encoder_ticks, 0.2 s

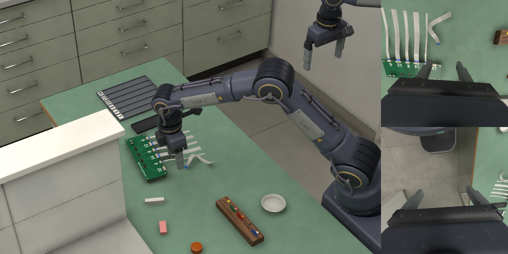R joints -47 31 4 74 -15 91 52, 371 65 284, 0 0 -100, 0 100 0, 110. L joints 29 31 -16 70 -3 71 40, 431 543 79, -1 -10 -99, -99 14 0, 60. Torso joints 493. Camera -756 1224 1347, 65 -40 -64, -53 -85 -1
1516,2398,2094,2886,1881,3089,2642,110,2382,2403,1870,2843,2011,2853,2508,60,493

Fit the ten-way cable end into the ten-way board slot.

1516,2398,2094,2886,1881,3089,2642,110,2385,2408,1875,2839,2022,2862,2509,46,493
